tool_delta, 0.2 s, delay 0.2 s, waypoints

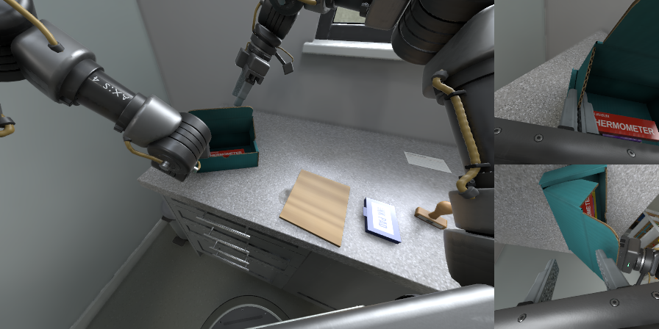R -28 196 490, -48 88 -1, 13 6 -99, 56. L -172 331 438, -12 47 88, 99 0 13, 2. Base. Head -8 44. Camera 424, 0 70 72, 100 0 0

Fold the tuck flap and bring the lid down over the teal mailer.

R455522540500497499500 L500501500500500500498 B500500500
